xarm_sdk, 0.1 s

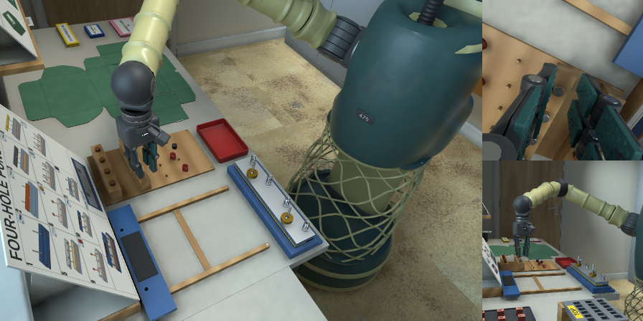R 809 -261 96, 0 0 -100, 100 -9 0, 24. Base. Camera 1132 301 756, -55 -45 -70, -70 71 11
arm.set_servo_cartesian([809.4, -260.9, 96.5, 180.0, 0.0, 84.8])
arm.set_gripper_position(185)
base.move(0.0, 0.0, 0.0)

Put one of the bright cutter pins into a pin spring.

arm.set_servo_cartesian([808.4, -259.9, 73.4, 180.0, 0.1, 84.9])
base.move(-0.1, 0.1, 0.0)
